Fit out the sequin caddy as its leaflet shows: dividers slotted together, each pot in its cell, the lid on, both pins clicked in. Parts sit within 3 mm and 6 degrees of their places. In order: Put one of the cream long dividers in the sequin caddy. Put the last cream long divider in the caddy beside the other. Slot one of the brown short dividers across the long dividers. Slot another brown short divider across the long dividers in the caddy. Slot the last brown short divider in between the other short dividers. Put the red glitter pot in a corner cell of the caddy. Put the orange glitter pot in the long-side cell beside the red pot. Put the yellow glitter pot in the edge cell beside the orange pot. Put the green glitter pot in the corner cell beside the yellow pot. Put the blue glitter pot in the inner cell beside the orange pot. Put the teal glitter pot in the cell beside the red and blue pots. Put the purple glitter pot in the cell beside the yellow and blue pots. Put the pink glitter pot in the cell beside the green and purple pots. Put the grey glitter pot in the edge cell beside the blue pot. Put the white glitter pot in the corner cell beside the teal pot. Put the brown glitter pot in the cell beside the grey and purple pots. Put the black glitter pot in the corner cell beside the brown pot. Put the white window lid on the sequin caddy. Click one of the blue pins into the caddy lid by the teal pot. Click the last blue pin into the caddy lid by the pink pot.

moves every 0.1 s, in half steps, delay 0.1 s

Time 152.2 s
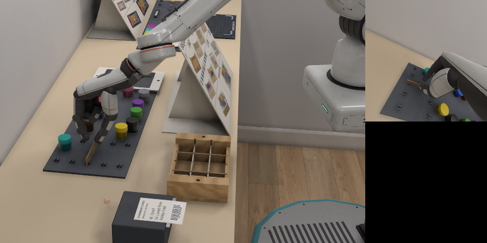C529 R449702587489599487403492523002t522550676i523583678m509562605r486557594l470555585e571589629

R502524502
R502510502
hold
hold
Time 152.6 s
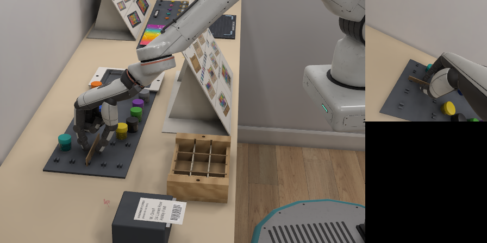C529 R449709587489599487403492523002t522550676i523583678m509562605r486557594l470555585e569592628

hold
Rt499504500i500495500
R502500502
Rt500504500i501494500
R502498502t501503500i501494500
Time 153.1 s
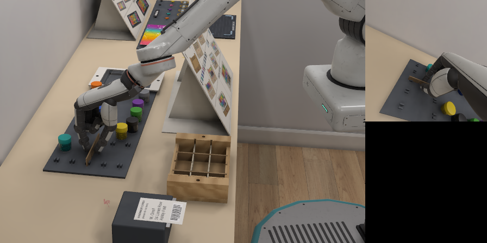C529 R449709587489599487403492523000t521553676i523579678m509562605r486557594l470555585e569592628

Rt500503501
Rt500503500
Rt501504499i501494498r500500499l500500499
R502496504t501509496i502488495m500500496r500500496l501500496
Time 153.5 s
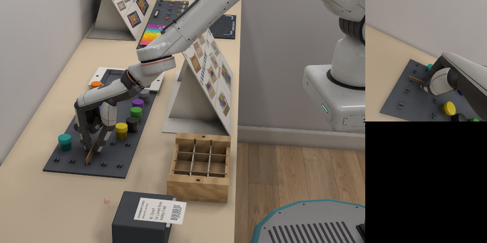C529 R449709587489599487403492523000t521555677i523576679m509562605r486557594l470555585e569592628

R502486504t501514495i502484494
R502474502t501514495m500500495r500500496l501501496
R510464498500506500500m500500496r500500496l501501496
R522462495500512500500t502514495m500500496r500500496
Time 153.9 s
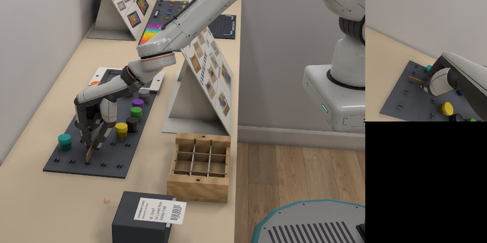C529 R449705587489599487403492524000t521555676i523574678m509562600r486557589l470556580e570590629

R538468491500522500500m500500496r500501496l500501497
R549482486500530498500m500500496r500501496l500501497
R555490484500534498500m500500496r500501496l500501497
R559492482502538500500m500500496r499501496l500501497
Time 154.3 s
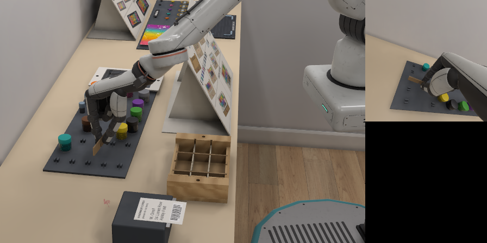C529 R458700585487598489409492541000t521555676i523574678m509563594r486558584l470557576e575585626

R561494482502538500500m500500496
R563496482502538498500m500501497r499502498l500501498
R561496484502538496500
R559494482502538498500
